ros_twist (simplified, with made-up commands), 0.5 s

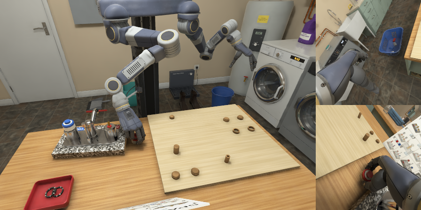R 476 -284 21, 0 0 -100, 97 23 0, 35, tips 15 21 124, 24 71 125, 5 71 125, -10 40 61, -21 39 55. L 348 424 168, 0 0 -100, -80 -60 0, 96, tips 15 12 123, 21 -106 124, 4 -106 125, -13 -107 122, -28 -104 102. Base. Camera 1005 -417 539, -76 34 -55, 42 91 -2

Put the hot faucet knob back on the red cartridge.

right_twist: {linear: {x: -0.024, y: -0.053, z: 0.150}, angular: {x: 0.00, y: 0.00, z: 0.00}}
right_gripper: {position: 0.020}
right_thumb: {thumb_x: 0.000, thumb_y: 0.000, thumb_z: 0.000}
right_index: {index_x: 0.000, index_y: 0.000, index_z: 0.000}
right_middle: {middle_x: 0.000, middle_y: 0.000, middle_z: 0.000}
right_ring: {ring_x: 0.000, ring_y: 0.002, ring_z: -0.006}
right_little: {little_x: -0.002, little_y: 0.003, little_z: -0.004}
left_twist: {linear: {x: 0.000, y: 0.000, z: 0.000}, angular: {x: 0.00, y: 0.00, z: 0.00}}
left_gripper: {position: 0.096}
left_thumb: {thumb_x: 0.000, thumb_y: 0.000, thumb_z: 0.000}
left_index: {index_x: 0.000, index_y: 0.000, index_z: 0.000}
left_middle: {middle_x: 0.000, middle_y: 0.000, middle_z: 0.000}
left_ring: {ring_x: 0.000, ring_y: 0.000, ring_z: 0.000}
left_little: {little_x: 0.000, little_y: 0.000, little_z: 0.000}
cmd_vel: {linear: {x: 0.000, y: 0.000}, angular: {z: 0.000}}
